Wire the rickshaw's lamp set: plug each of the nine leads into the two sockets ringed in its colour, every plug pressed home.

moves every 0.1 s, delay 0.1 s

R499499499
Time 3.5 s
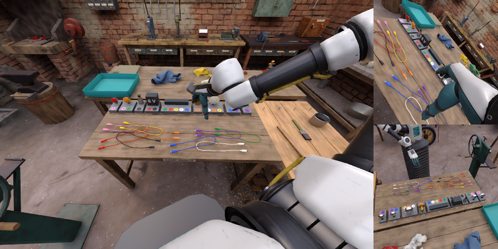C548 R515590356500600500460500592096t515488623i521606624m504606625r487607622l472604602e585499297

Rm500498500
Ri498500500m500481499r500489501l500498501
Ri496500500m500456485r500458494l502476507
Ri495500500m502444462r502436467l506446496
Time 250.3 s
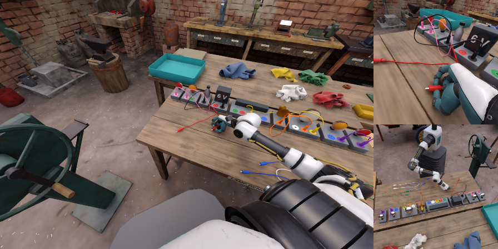C551 R545647362454588492482500598001t512534607i521556608m507545563r490543556l478542551e609593271

Rt500497500i501503499
Rt500495500i501505499
Rt501483500i499518499m500499505r500499502l501498502
Rt501486500i498519500m500498507r500498506l500499503
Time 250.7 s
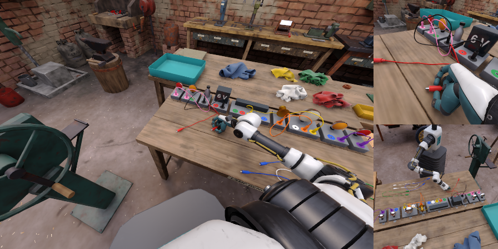C551 R545647362454588492482500598007t512530607i522560608m507545563r490543556l478542551e609593271

Rt503486500i496514500m500498507r500499505l501498506
Rt504495499i497505500m500500506r500499503l500499504
Rt503500500i497500500m500500504r500500502
R499498499m500500503r500500502l500500502
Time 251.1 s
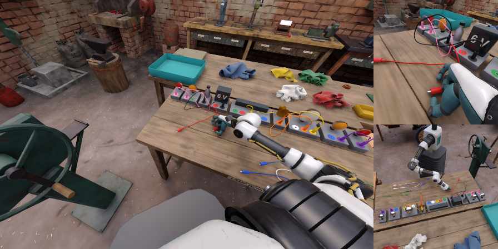C551 R545647362454588492482500598029t514516607i519577608m507543571r490541562l478540556e609593271

R500496499i498500500r500500502
R501492500r500500502
R503483500r500500502l501500502
R502476500
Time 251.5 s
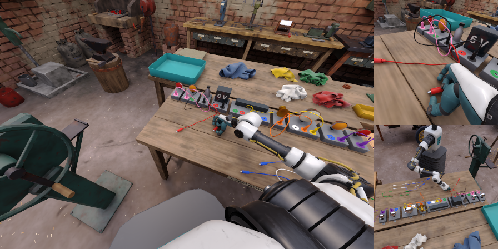C551 R545645362454588492482500598027t516517607i516576608m507543574r490541564l478540558e611587273

R498482497501500499500
R494494493503500497500r500499501
R491500489506500496500
R488500487508500496500
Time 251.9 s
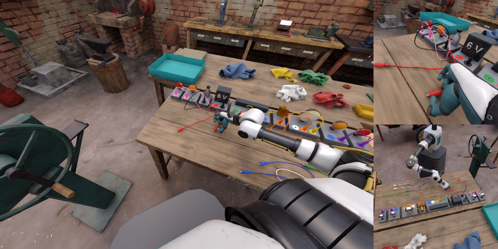C551 R544640361456590494482498598027t516517607i516576608m507543574r490541566l479539560e614579273

R484498483511500496500
R481495481513501496500
R481491481515503497500
R483487483517505497500
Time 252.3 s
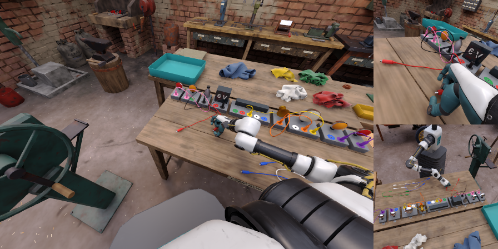C551 R539640356461592507482485597027t516517607i516576608m507543574r490540566l479539560e613587266

R486485486517506497500
R490485489514507498500
R494490492511506499500
R496497495508505499500
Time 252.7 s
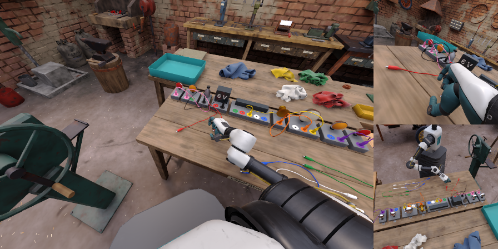C551 R534634351466589530489464593027t516517607i516576608m507543574r490540566l479539560e605604252

R497500498
hold
hold
R499499500
